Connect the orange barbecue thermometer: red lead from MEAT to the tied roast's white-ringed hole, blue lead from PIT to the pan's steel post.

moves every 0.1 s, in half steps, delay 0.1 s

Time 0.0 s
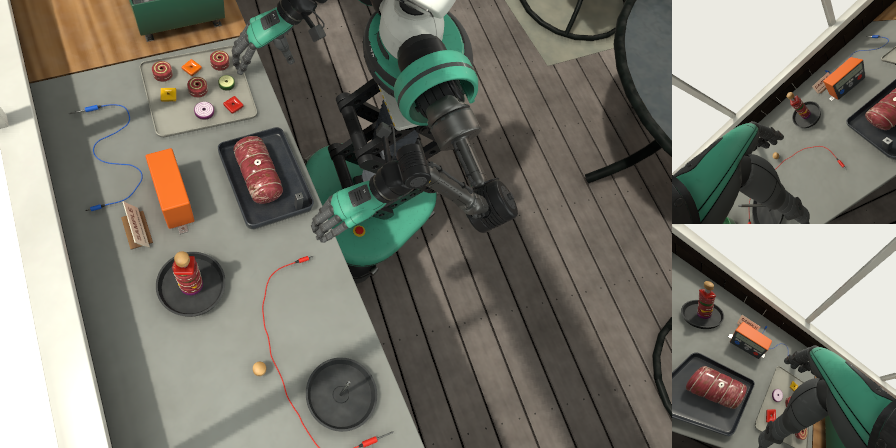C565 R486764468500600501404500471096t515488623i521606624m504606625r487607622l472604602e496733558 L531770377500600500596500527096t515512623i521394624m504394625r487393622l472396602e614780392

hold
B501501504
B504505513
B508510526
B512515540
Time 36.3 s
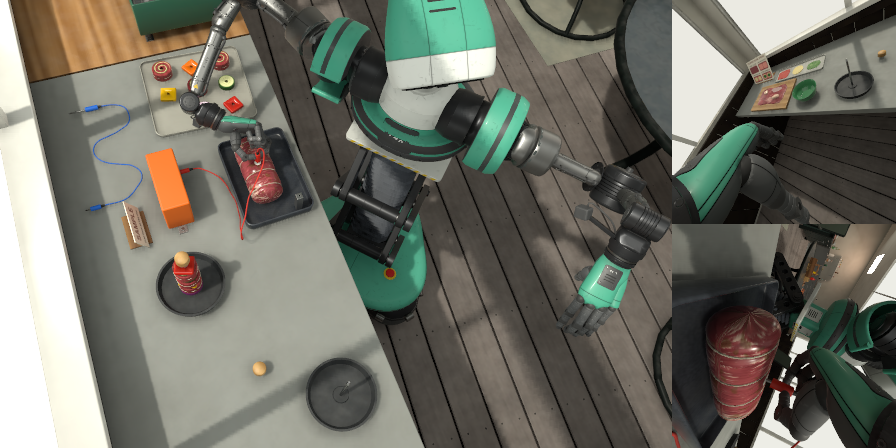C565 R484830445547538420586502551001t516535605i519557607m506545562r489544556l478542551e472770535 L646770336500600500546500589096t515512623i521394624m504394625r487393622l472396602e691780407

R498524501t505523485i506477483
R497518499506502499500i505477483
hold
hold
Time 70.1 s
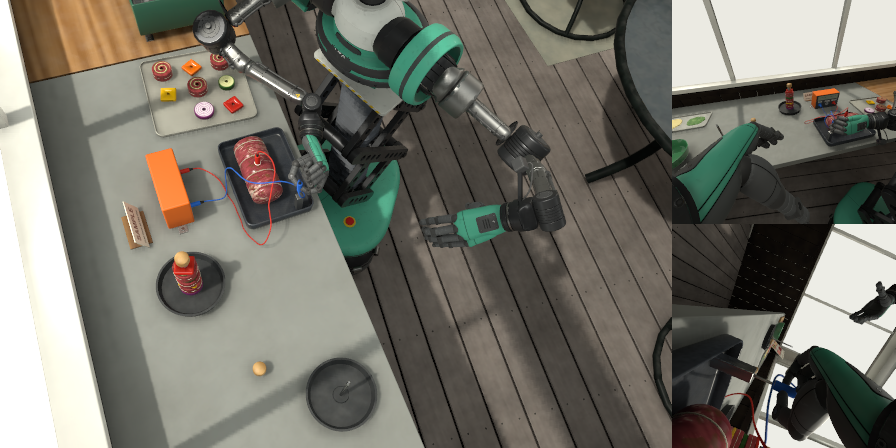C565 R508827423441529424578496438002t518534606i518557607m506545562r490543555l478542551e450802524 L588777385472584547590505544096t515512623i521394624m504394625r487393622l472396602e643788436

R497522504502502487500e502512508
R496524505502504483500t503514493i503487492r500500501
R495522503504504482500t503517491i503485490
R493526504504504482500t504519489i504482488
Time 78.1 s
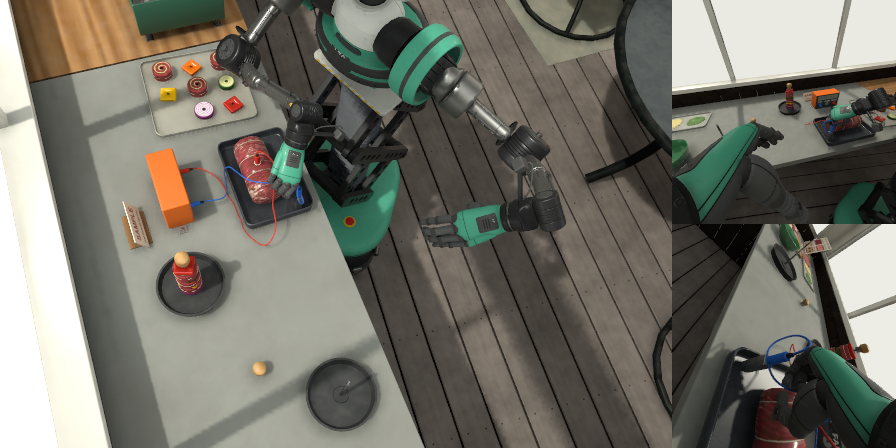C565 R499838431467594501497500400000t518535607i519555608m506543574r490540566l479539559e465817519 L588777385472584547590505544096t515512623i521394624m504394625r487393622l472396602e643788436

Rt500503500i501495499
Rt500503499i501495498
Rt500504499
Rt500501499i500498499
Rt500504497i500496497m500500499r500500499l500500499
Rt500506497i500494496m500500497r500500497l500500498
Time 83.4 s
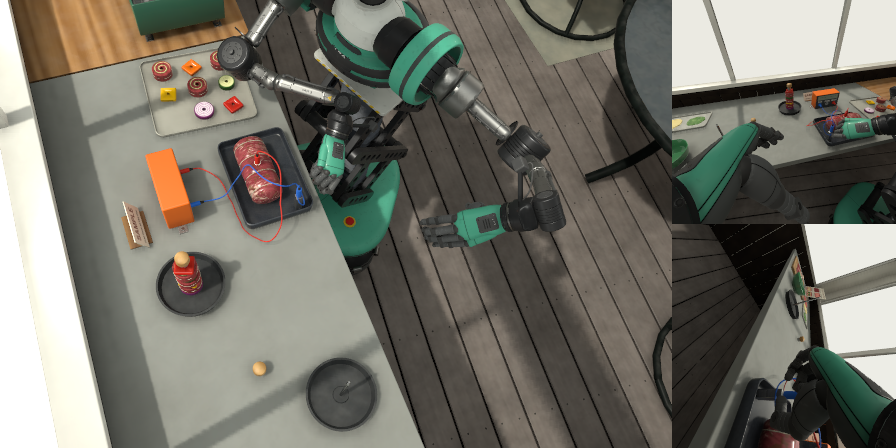C565 R520833432446581476526489404013t517527607i517567608m506543574r490540566l478539560e466807509 L588777385472584547590505544096t515512623i521394624m504394625r487393622l472396602e643788436

R481496499479458544500
R480494497479458544500e454458524
R480496497480460541500e455456525
R483498498484464537500
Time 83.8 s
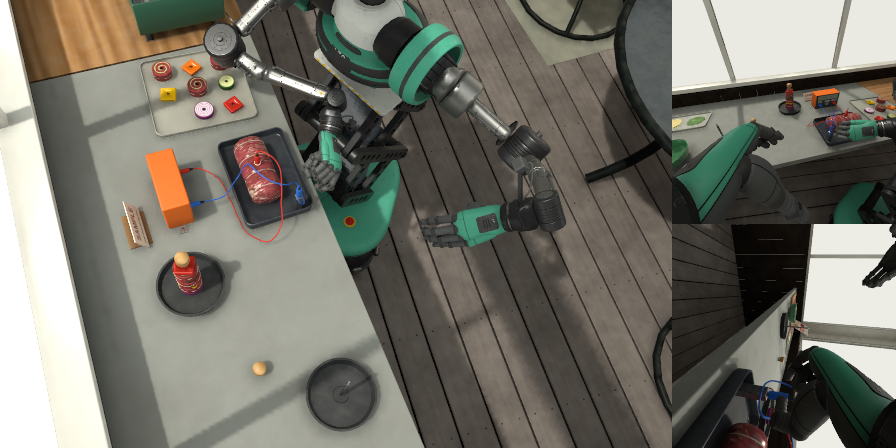C565 R516831430435555447558489419013t517527607i517567608m506543574r490540566l478539560e457799513 L588777385472584547590505544096t515512623i521394624m504394625r487393622l472396602e643788436

R486500499485470531500
R490500499489478522500
R493502499493486513500
R495504496
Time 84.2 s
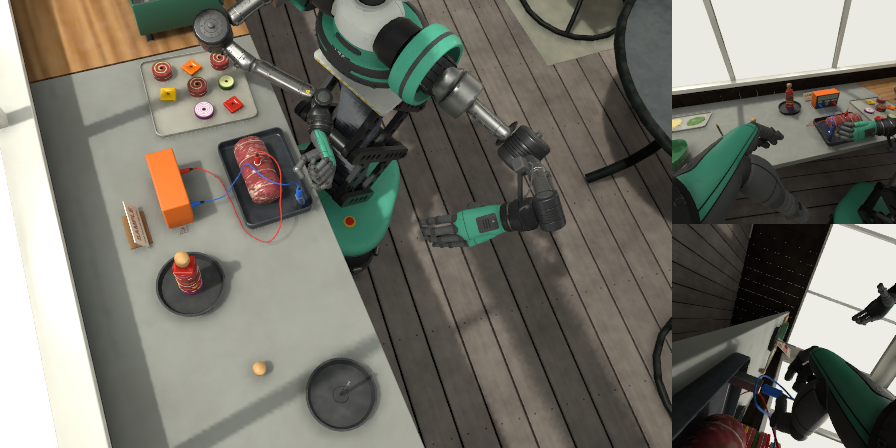C565 R513830429439533428576496435013t517527607i517567608m506543574r490540566l478539560e450793518 L588777385472584547590505544096t515512623i521394624m504394625r487393622l472396602e643788436

R493506492
R490506487
R486510483
R482512480
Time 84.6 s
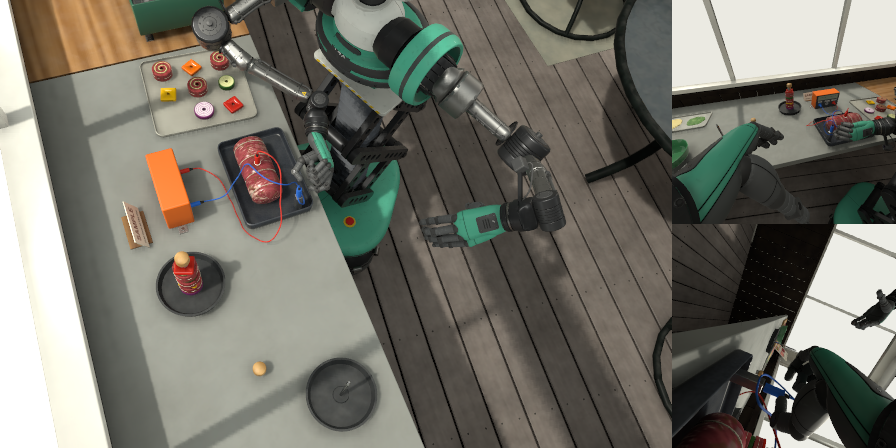C565 R512831428441531426578497437013t517527607i517567608m506543574r490540566l478539560e450793519 L588777385472584547590505544096t515512623i521394624m504394625r487393622l472396602e643788436

R483512482
R488510486
R492506491
R497502495e501494497
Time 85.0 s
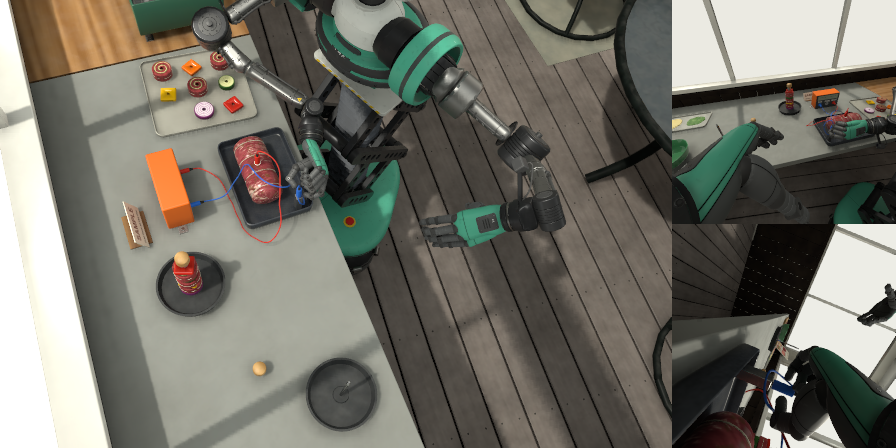C565 R508834424441531426577497437013t517527607i517567608m506543574r490540566l478539560e450794519 L588777385472584547590505544096t515512623i521394624m504394625r487393622l472396602e643788436

hold
hold
hold
Rt500503500i500497500
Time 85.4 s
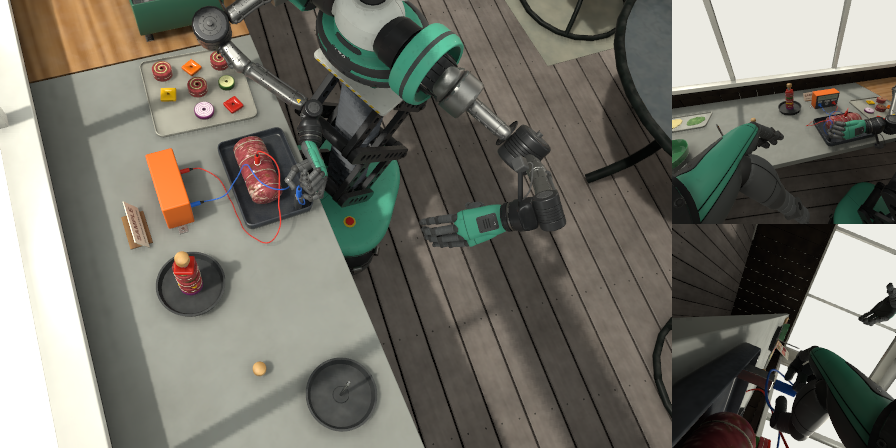C565 R508834423441531426578497437013t517527607i517567608m507543574r490540566l478539560e450793519 L588777385472584547590505544096t515512623i521394624m504394625r487393622l472396602e643788436

Rt500505500i500495500
hold
Ri500495500
Ri500495500
Rt500501500i500495500
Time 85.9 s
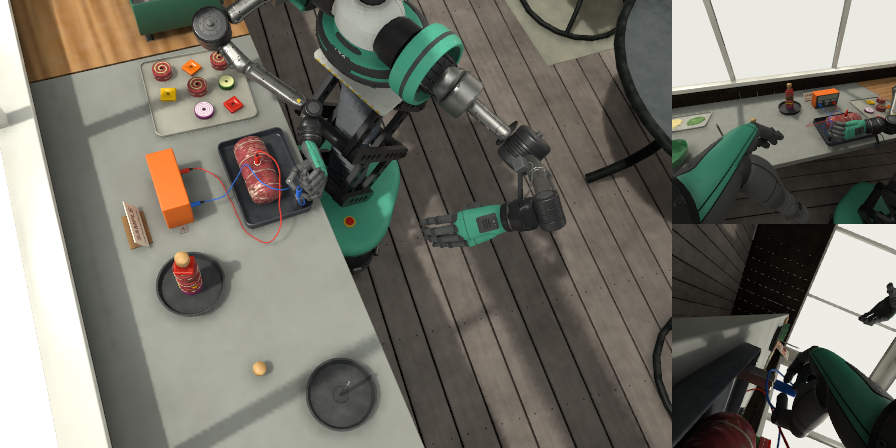C565 R508834423441531426577497437006t517532607i518562608m507543574r490540566l478539560e450793519 L588777385472584547590505544096t515512623i521394624m504394625r487393622l472396602e643788436

Rt500502500i500499500
Rt500503500i500501500
Rt500504500
Rt501504497i501494497r500500499l501500499
Rt502513492i503484491m500500497r500500497l501501498
Rt503522485i505476484l501500497
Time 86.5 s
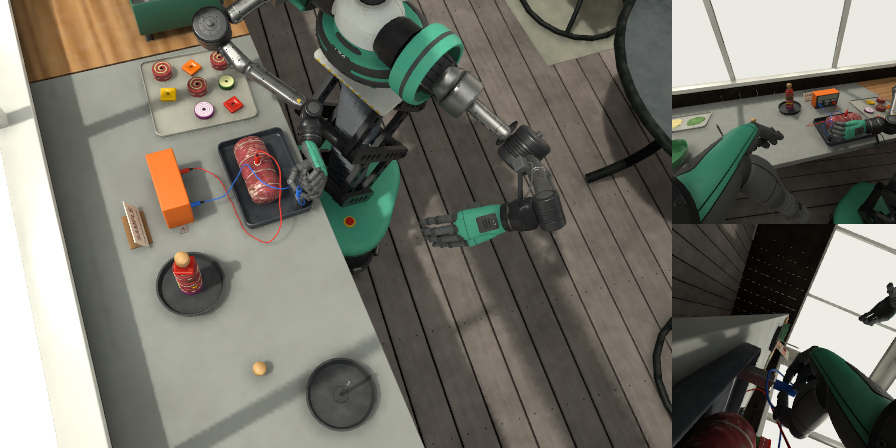C565 R508834423441531426577497437002t517535607i518561608m507544574r490540566l478539560e450793519 L588777385472584547590505544096t515512623i521394624m504394625r487393622l472396602e643788436

Rt503524483i505476482m500500497r500500497l501500497
R498504501500500496500m500500497r500500497l501500497
R498508501501502490500t503522485i504477484m500500497r500500497
R497516502502504483500t503518488i504480487m500500497r500500497l500500498
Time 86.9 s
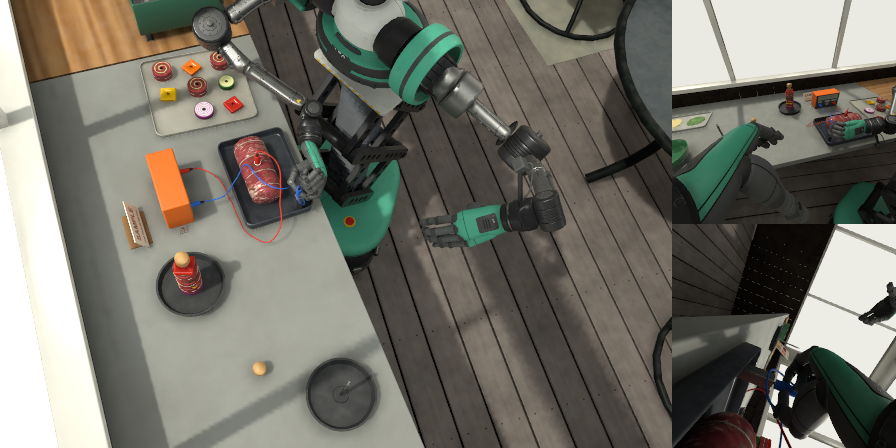C565 R508834423441532426577496437000t517536605i519558607m507544570r490540562l479539556e450793519 L588777385472584547590505544096t515512623i521394624m504394625r487393622l472396602e643788436

R495524503503504477500t504520486i505478485m500500497r500500497l500500498
R495526503504504479500t505523484i505476483m500500497l500500498
R495524503504504486500t506524483i506475482m500500497r500501497l500501498
R495522503503502494500m500500497l500501498
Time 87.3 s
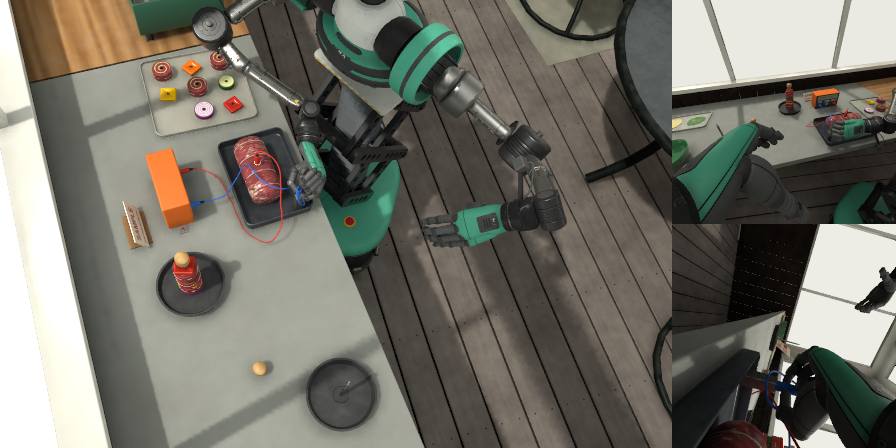C565 R508836423444540427575486435000t514537605i518559608m507544567r490540559l479539554e449797522 L588777385472584547590505544096t515512623i521394624m504394625r487393622l472396602e643788436

R495522503
R495522503503500498500m500501498r499501499l500501499
hold
hold
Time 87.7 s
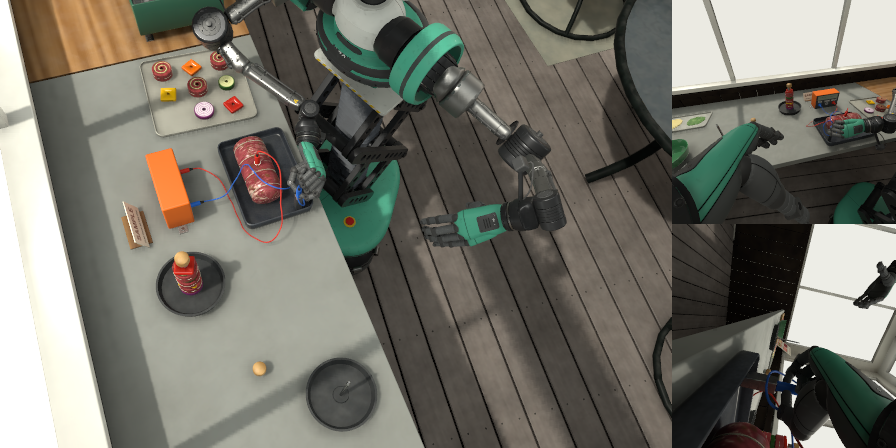C565 R508836423445542428574484434000t513537605i518559608m507544564r490541557l479541552e449797522 L588777385472584547590505544096t515512623i521394624m504394625r487393622l472396602e643788436

R497512502502498512500i506474481r500502499l500501499
R498502501502496524500
R498496501501494527500
R498494501500496521500e499476487
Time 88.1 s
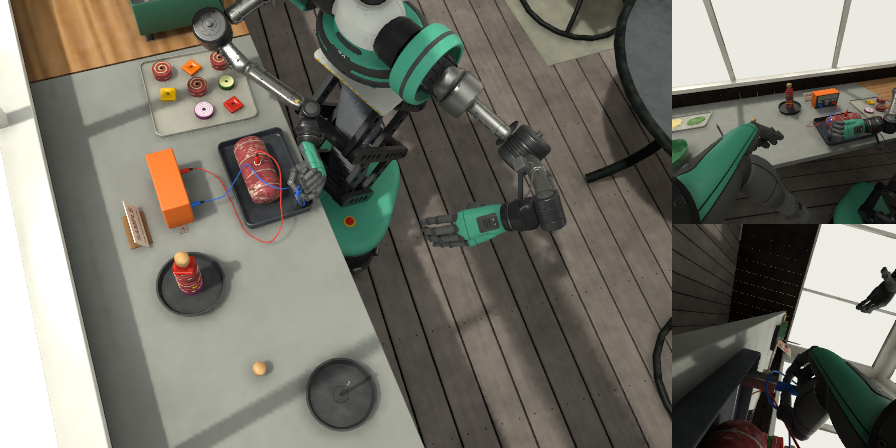C565 R508836423443538427575490435000t515537605i518559608m507545563r490543556l478542551e450796521 L588777385472584547590505544096t515512623i521394624m504394625r487393622l472396602e643788436

R498494501500498512500
hold
hold
Ri506475482
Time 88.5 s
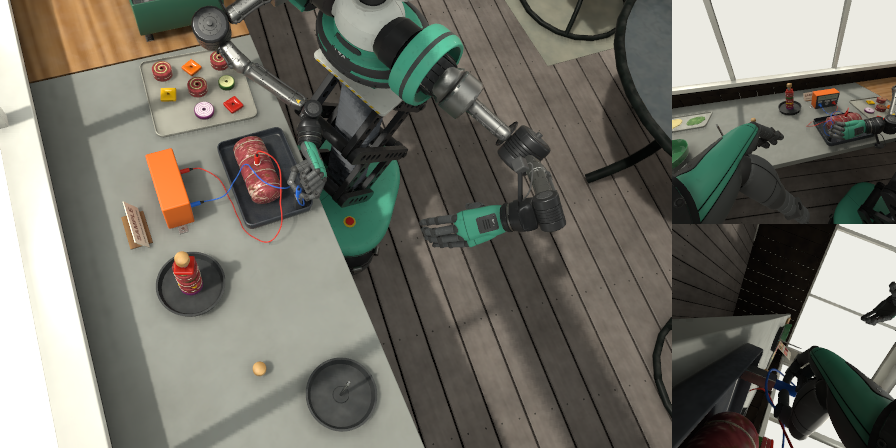C565 R508835423441532426577498437000t517537606i518558608m507545563r490543556l478542550e450793519 L588777385472584547590505544096t515512623i521394624m504394625r487393622l472396602e643788436

Rt503517490i504482488m500500502r500499502l500499501
Rt501502497i501497496m500499507r500499504l501499503
Rt500492502i499508500m500499507r500497507l501498508
Rt500490501i499510500m500500506r500498508l501498505
Rt499489502i498511501m500500506l500499503
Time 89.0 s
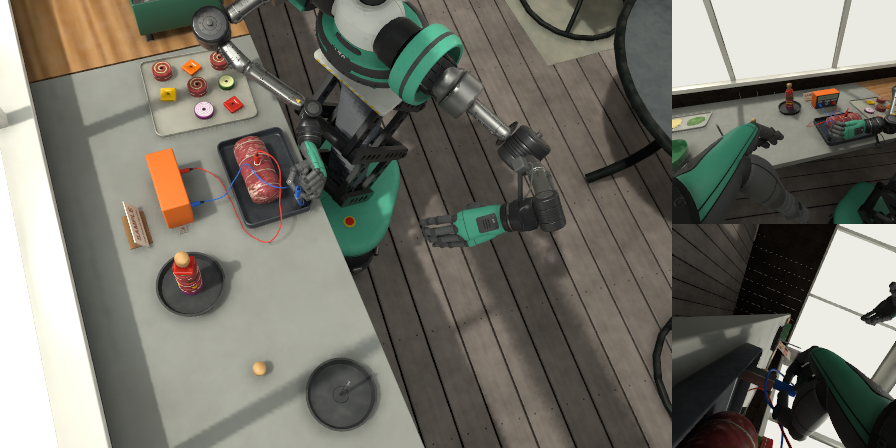C565 R507834423441532426577498437005t518533606i518561607m507544569r490541561l479540556e450793519 L588777385472584547590505544096t515512623i521394624m504394625r487393622l472396602e643788436

Rt499495500i499505500r500500502l500500502
Ri500501500r500500501l500500502
Rt500501499r500500501
R504500503i500499500m499500501l500500501
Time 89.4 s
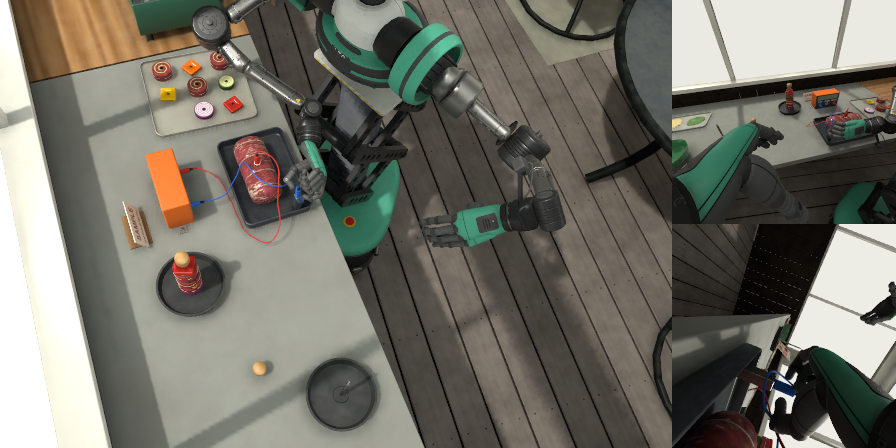C565 R508834423441532426577498437016t517525607i517569608m507544574r490540565l479539558e450793519 L588777385472584547590505544096t515512623i521394624m504394625r487393622l472396602e643788436

R508496509i500499500
R515488519
R522478527
R528470533
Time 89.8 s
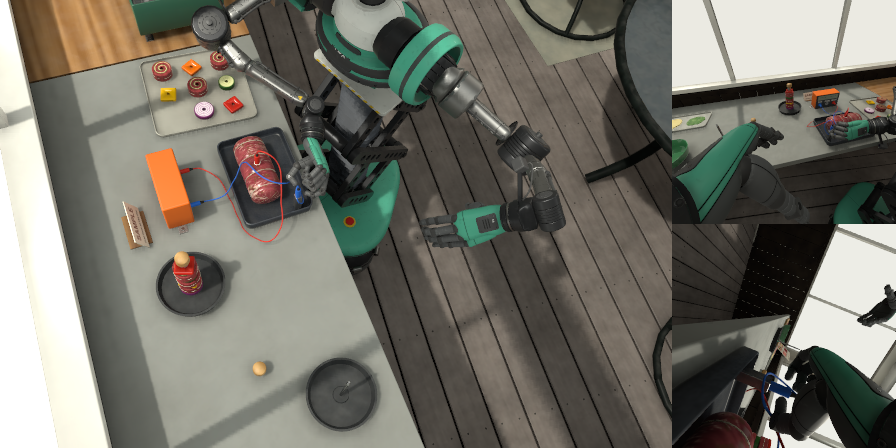C565 R510833426441533426577497437015t517526606i517568608m506543575r490540566l478539559e450793519 L588777385472584547590505544096t515512623i521394624m504394625r487393622l472396602e643788436

R530466536501502497500
R525462536505508488500
R519460533512514480500e502492492
R508458527517520470500e502494492
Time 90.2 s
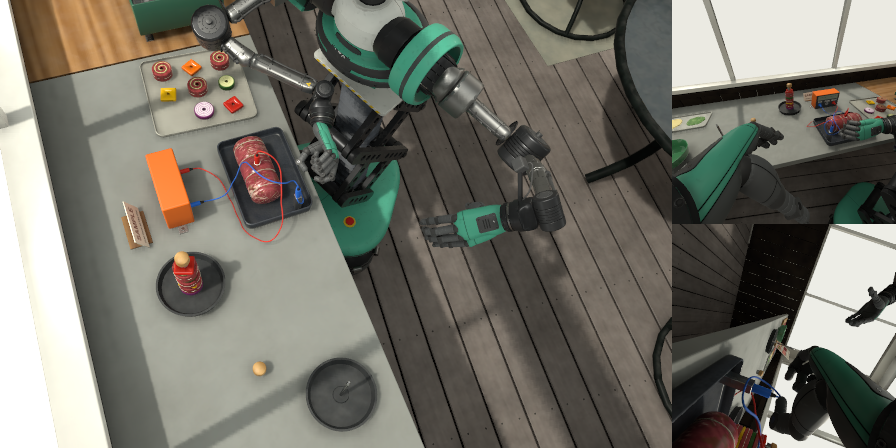C565 R515826433440538429575495434015t517526606i517568608m506543575r490540566l478539559e450792519 L588777385472584547590505544096t515512623i521394624m504394625r487393622l472396602e643788436

R504456523520526461500e503500494
R497456520522530453500e506506494
R496452518524530452500
R496454518524532452500
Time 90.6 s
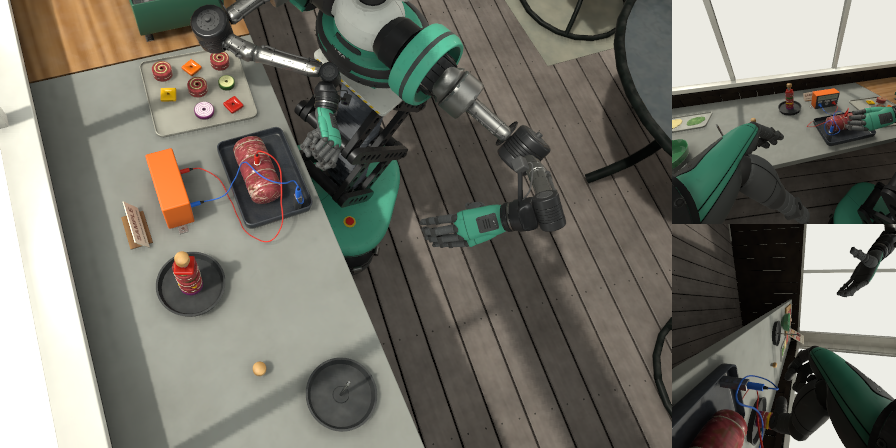C565 R515817439444564448558486420015t517526606i517568608m506543575r490540566l478539559e450792517 L588777385472584547590505544096t515512623i521394624m504394625r487393622l472396602e643788436

R496454518524532452500
R495454519524532452500
R495454519524532452500
R495454519524532452500e504490491
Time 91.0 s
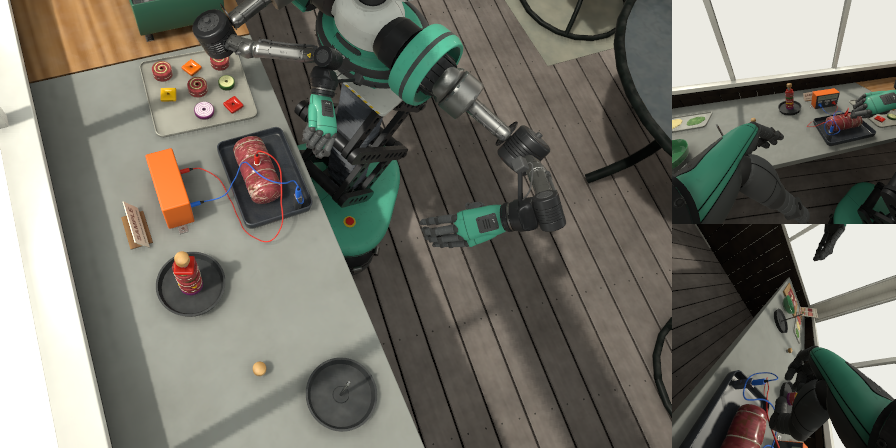C565 R515809444461588473533486407015t517526606i517568608m506543575r490540566l478539559e452794516 L588777385472584547590505544096t515512623i521394624m504394625r487393622l472396602e643788436

R495456519524530452500e490462499
R495460516521528456500e484456504
R496466514518524462500e492478502
R497474511513516474500e496490500
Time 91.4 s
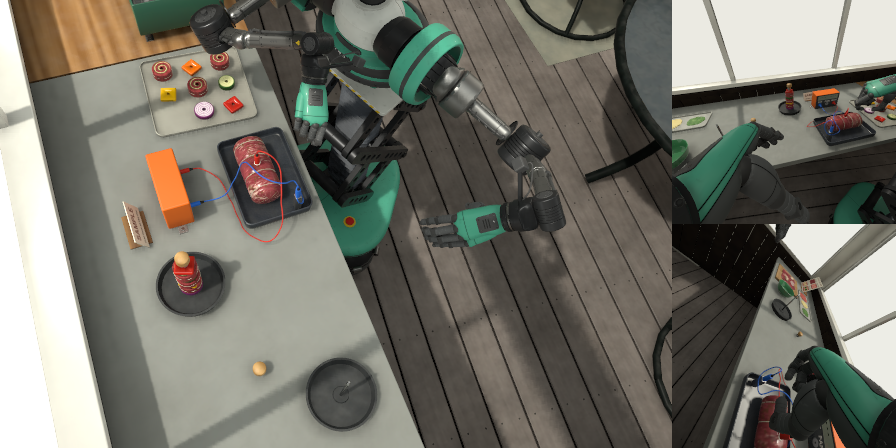C565 R515801448489599494508495400015t517526606i517568608m506543575r490540566l478539559e451789515 L588777385472584547590505544096t515512623i521394624m504394625r487393622l472396602e643788436

R498484508509510483500e495490503
R499492503505506493500
hold
R501500502
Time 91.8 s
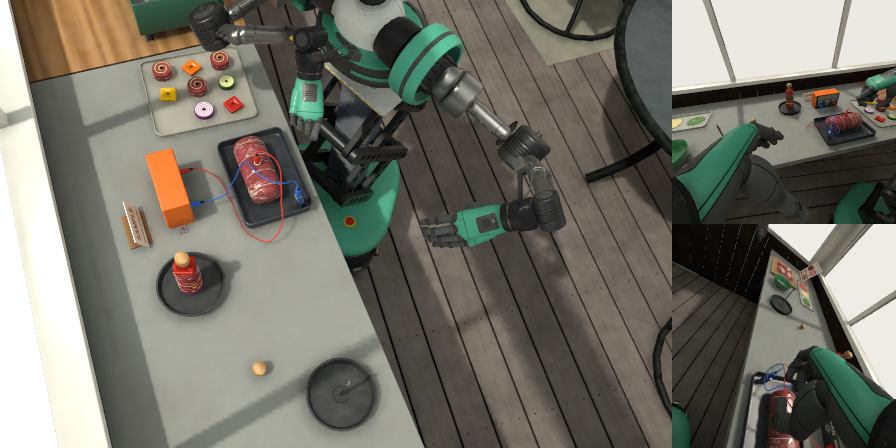C565 R515798449500600500501500400015t517526606i517568608m506543575r490540566l478539559e451787515 L588777385472584547590505544096t515512623i521394624m504394625r487393622l472396602e643788436

hold
hold
hold
hold
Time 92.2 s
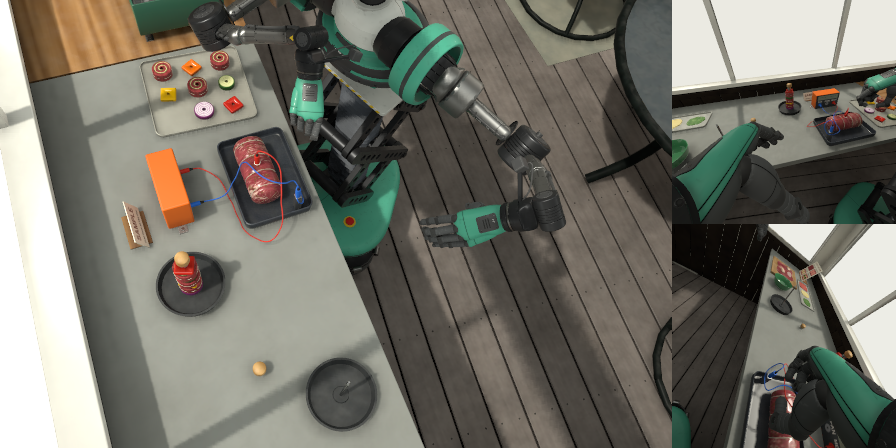C565 R515798450499600500501500400015t517526606i517568608m506543575r490540566l478539559e451787515 L588777385472584547590505544096t515512623i521394624m504394625r487393622l472396602e643788436

hold
hold
hold
hold
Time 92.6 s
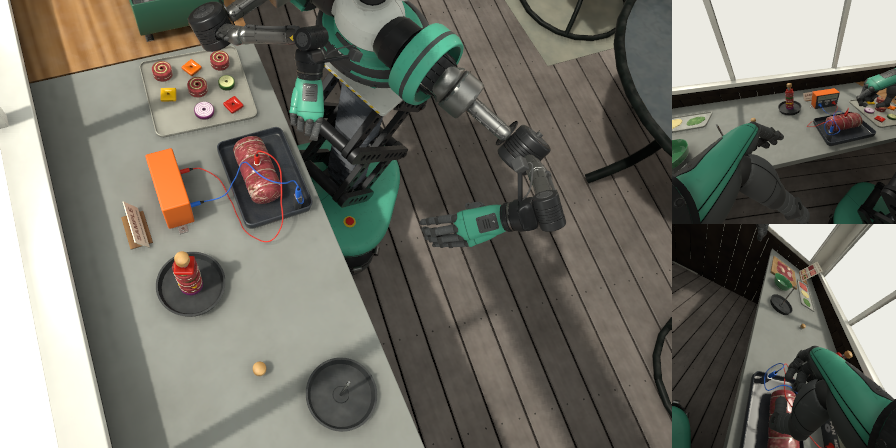C565 R515798450499600500501500400015t517526606i517568608m506543575r490540566l478539559e451787515 L588777385472584547590505544096t515512623i521394624m504394625r487393622l472396602e643788436

done
